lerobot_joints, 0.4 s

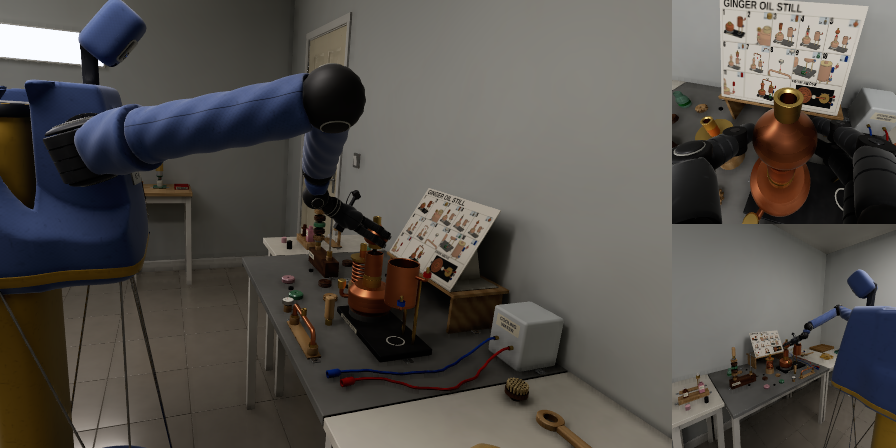R joints 110 36 -121 122 -40 -51 -120, 857 -87 294, 84 16 -52, 18 -98 -1, 68, tips 0 -47 176, 15 45 178, -15 44 178. Torso joints 723. Base. Camera 253 -1334 656, 34 91 -23, 94 -34 7
{"j1.pos": 110.2, "j2.pos": 36.4, "j3.pos": -121.4, "j4.pos": 122.3, "j5.pos": -39.8, "j6.pos": -50.8, "j7.pos": -119.9, "grip.pos": 45, "thumb_x.pos": 0.0, "thumb_y.pos": -46.6, "thumb_z.pos": 176.2, "index_x.pos": 15.2, "index_y.pos": 44.8, "index_z.pos": 177.9, "middle_x.pos": -15.2, "middle_y.pos": 44.0, "middle_z.pos": 177.8, "t1.pos": 723.0, "forward.pos": 0.0, "left.pos": 0.0, "turn_left.pos": 0.0}

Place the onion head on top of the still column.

{"j1.pos": 109.4, "j2.pos": 36.2, "j3.pos": -121.6, "j4.pos": 121.9, "j5.pos": -39.0, "j6.pos": -51.4, "j7.pos": -120.6, "grip.pos": 35, "thumb_x.pos": 0.0, "thumb_y.pos": -17.9, "thumb_z.pos": 170.1, "index_x.pos": 15.2, "index_y.pos": 21.0, "index_z.pos": 173.8, "middle_x.pos": -15.2, "middle_y.pos": 21.5, "middle_z.pos": 173.8, "t1.pos": 723.0, "forward.pos": 0.0, "left.pos": -0.2, "turn_left.pos": 0.0}
